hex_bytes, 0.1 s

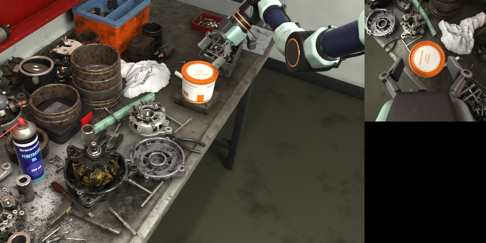R 128 726 1101, -64 73 -23, -35 0 94, 96. Base. Camera 900, 5 67 74, 100 -7 0

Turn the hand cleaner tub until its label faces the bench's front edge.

80780A85D800800800000800800800
